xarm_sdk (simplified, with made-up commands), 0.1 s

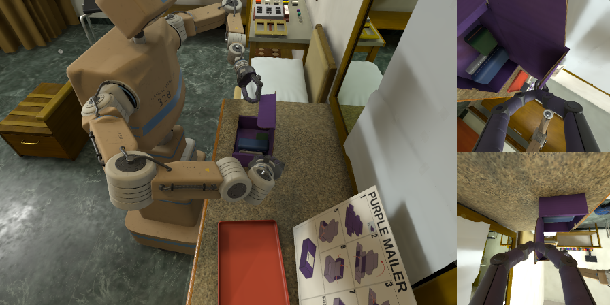R 502 -215 170, 14 83 -53, -99 16 0, 0, tips 0 -5 146, 0 8 146. L 422 44 195, 48 -82 -31, 57 3 82, 0, tips 0 9 144, 0 -2 143. Base. Camera 474 -750 785, -13 65 -75, 98 19 0
right.set_servo_cartesian([502.5, -215.0, 170.0, -179.6, 57.8, -99.0])
right.set_gripper_position(0)
right.move_thumb(0.0, -5.1, 146.0)
right.move_index(0.0, 8.1, 146.5)
left.set_servo_cartesian([422.5, 43.7, 195.1, 110.4, 29.0, 40.4])
left.set_gripper_position(0)
left.move_thumb(0.0, 8.5, 143.5)
left.move_index(0.0, -2.3, 142.5)
base.move(0.0, 0.0, 0.0)

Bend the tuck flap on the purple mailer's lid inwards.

right.set_servo_cartesian([502.6, -214.9, 170.0, -179.7, 57.8, -99.1])
right.move_thumb(0.0, -3.1, 144.0)
right.move_index(0.0, 3.8, 144.6)
left.set_servo_cartesian([420.4, 48.0, 197.1, 111.0, 29.7, 40.6])
left.move_thumb(0.0, -12.4, 130.5)
left.move_index(0.0, 24.6, 123.1)
